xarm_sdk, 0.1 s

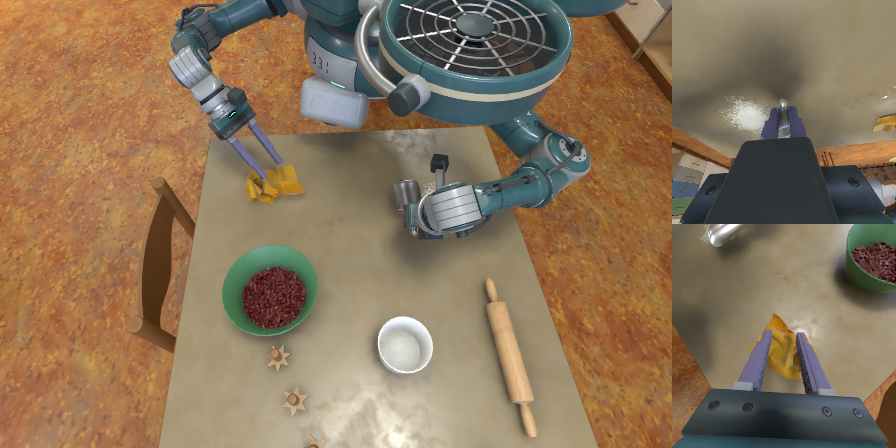R 314 -12 657, -9 62 -78, 100 3 -9, 36. L 207 288 632, -30 -33 -90, 69 -72 3, 14. Camera 580 422 1249, -37 -34 -86, -67 74 0
right.set_servo_cartesian([313.9, -11.7, 657.3, -173.3, -38.0, 87.6])
right.set_gripper_position(378)
left.set_servo_cartesian([206.9, 288.0, 632.4, 177.8, 26.3, 42.7])
left.set_gripper_position(145)

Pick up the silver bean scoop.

right.set_servo_cartesian([313.4, -1.7, 658.5, -172.4, -44.1, 91.6])
left.set_servo_cartesian([229.1, 262.7, 632.7, 176.9, 23.3, 32.3])
left.set_gripper_position(0)
